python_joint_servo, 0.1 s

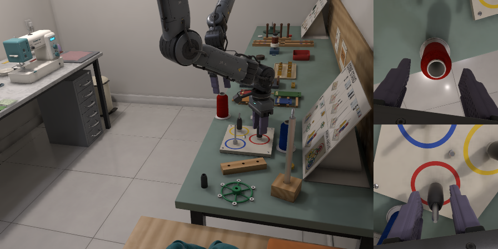R joints -1 -2 -51 66 6 -67 11, 256 40 64, 0 0 -100, -56 83 0, 38. L joints 23 57 -119 113 17 -51 -114, 75 238 136, 13 -6 -99, -44 -90 0, 66. Torso joints 776. Base. Camera 347 -1099 688, -28 84 -47, 96 28 -7
right.servo_j([-0.021, -0.041, -0.889, 1.154, 0.111, -1.171, 0.188])
right.gripper.move(0.038)
left.servo_j([0.401, 0.989, -2.084, 1.975, 0.291, -0.890, -1.989])
left.gripper.move(0.066)
torso.move(0.776)
base.move(0.000, 0.000, 0.000)

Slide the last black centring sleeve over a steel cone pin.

right.servo_j([-0.056, 0.017, -0.908, 1.353, 0.132, -1.305, 0.183])
